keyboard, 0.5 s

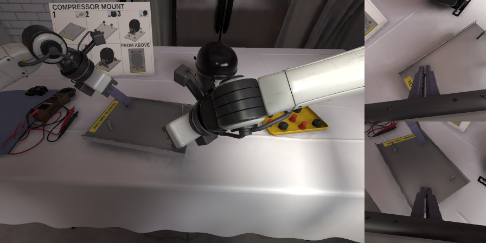R -24 345 319, -39 77 51, 79 -1 62, 6. L -183 347 461, 35 85 41, 77 -1 -64, 6. Base. Head 3 44. Camera 1169, 0 69 72, 100 0 0

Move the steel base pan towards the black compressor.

R> a14 s35 e4 x5 L> d84 w24 e20 x6
